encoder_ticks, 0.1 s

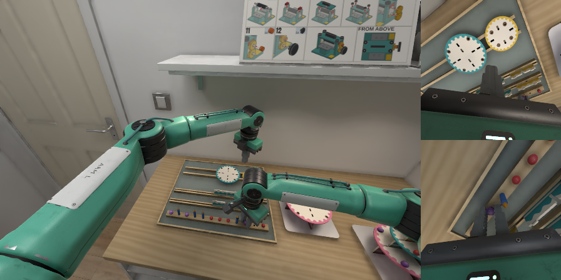R joints 75 30 -92 112 75 -86 127, 486 -67 34, -1 0 -100, 70 71 0, 14. L joints 91 1 -93 57 93 -88 14, 703 -54 148, 0 0 -100, -65 -76 0, 0. Torso joints 663. Base. Camera 145 13 613, 82 13 -55, 15 -99 0
2907,2385,1005,3319,2901,1065,3498,14,3088,2065,985,2695,3105,1051,2212,0,663,0,0,2048

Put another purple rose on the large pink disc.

2940,2409,1020,3341,2940,1047,3492,9,3088,2065,985,2696,3104,1051,2213,1,663,0,0,2048
